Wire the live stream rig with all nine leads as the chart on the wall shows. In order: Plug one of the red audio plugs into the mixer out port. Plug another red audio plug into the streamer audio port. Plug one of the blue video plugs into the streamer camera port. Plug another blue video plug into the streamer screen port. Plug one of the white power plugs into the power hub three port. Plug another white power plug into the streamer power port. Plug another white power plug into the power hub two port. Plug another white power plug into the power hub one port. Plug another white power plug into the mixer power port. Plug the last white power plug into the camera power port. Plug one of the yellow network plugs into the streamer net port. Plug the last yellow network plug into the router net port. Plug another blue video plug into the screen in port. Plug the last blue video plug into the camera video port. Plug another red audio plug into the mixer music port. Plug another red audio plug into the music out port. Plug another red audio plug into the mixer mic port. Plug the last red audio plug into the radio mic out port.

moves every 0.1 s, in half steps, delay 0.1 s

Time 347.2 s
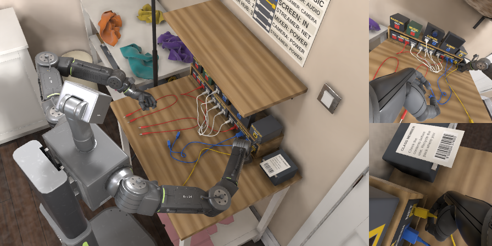C551 R583840482510556582532576444000t512534589i516542591m506538553r491536547l482535543e536790393 L472799506544547423433459437010t515477591i515445591m506463563r492466555l482467550e363760530

hold
R500496500
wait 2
R501494502
R501492502
hold
R500494504
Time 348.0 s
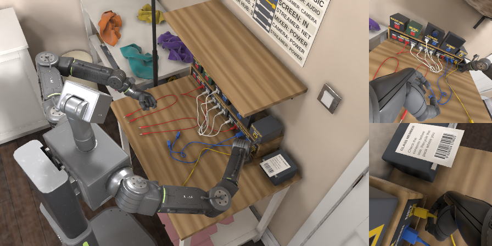C551 R583841482510556582532577444000t512534590i516542591m506538553r491536547l482535543e536790393 L472799506544547423434459437010t515477591i515445591m506463563r492466555l482467550e363760530

R502496504
R501498502
hold
R503496501
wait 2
R503494501t504512492i503487491
Rt505516489i504485488
R505494502i504484488
R506494504
Rt505516489
